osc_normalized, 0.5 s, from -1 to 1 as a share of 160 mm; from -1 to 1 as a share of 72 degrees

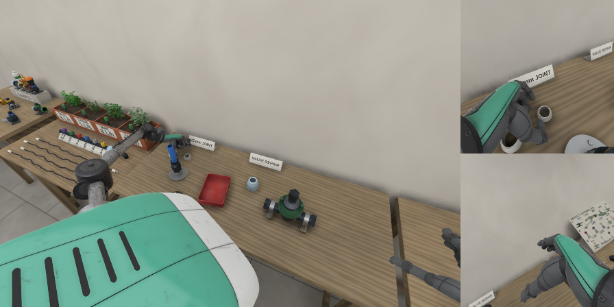R 441 -331 315, 61 70 -37, 79 -54 28, 96, tips 15 -12 123, 21 106 124, 4 106 125, -13 107 122, -28 104 102. L 557 539 27, 2 -51 -86, -100 -3 -1, 29, tips 16 -16 107, 16 -77 108, 6 -44 74, -10 -40 66, -21 -39 59. Base. Camera 80 -144 748, 57 46 -68, 60 -80 -4

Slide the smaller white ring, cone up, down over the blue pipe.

[0.000, 0.000, 0.000, 0.000, 0.000, 0.000, -1.00, 0.000, 0.000, 0.000, 0.000, 0.000, 0.000, 0.000, 0.000, 0.000, 0.000, 0.000, 0.000, 0.000, 0.000, 0.000, -0.007, -0.087, -0.134, 0.000, 0.000, 0.000, 0.54, 0.005, -0.042, -0.005, 0.000, 0.031, 0.000, 0.000, 0.000, 0.000, 0.000, 0.000, 0.000, 0.000, 0.000, 0.000, 0.000, 0.000, 0.000]
